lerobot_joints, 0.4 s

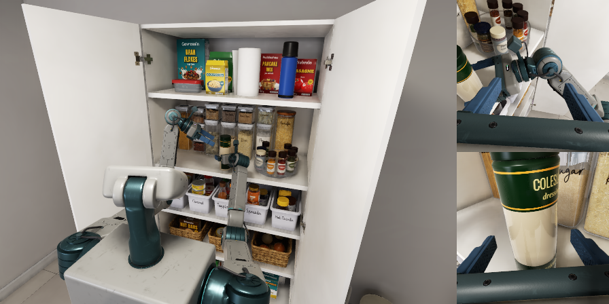R joints 66 -18 66 -157 61 -25, 876 60 1418, 77 60 -22, 62 -79 1, 105. L joints 82 0 77 -121 112 -21, 701 79 1560, 31 -79 -53, -93 -37 0, 88. Torso joints 885. Camera -310 -303 1903, 90 26 -35, 29 -96 2
{"right_j1.pos": 65.6, "right_j2.pos": -17.6, "right_j3.pos": 65.9, "right_j4.pos": -157.5, "right_j5.pos": 60.7, "right_j6.pos": -24.5, "right_grip.pos": 95, "left_j1.pos": 81.8, "left_j2.pos": 0.2, "left_j3.pos": 76.8, "left_j4.pos": -121.3, "left_j5.pos": 112.2, "left_j6.pos": -21.5, "left_grip.pos": 80, "t1.pos": 885.0}

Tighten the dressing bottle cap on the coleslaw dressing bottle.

{"right_j1.pos": 63.3, "right_j2.pos": -15.0, "right_j3.pos": 82.2, "right_j4.pos": -159.7, "right_j5.pos": 84.7, "right_j6.pos": -19.7, "right_grip.pos": 95, "left_j1.pos": 81.8, "left_j2.pos": 0.2, "left_j3.pos": 76.7, "left_j4.pos": -121.4, "left_j5.pos": 112.2, "left_j6.pos": -21.5, "left_grip.pos": 80, "t1.pos": 885.0}
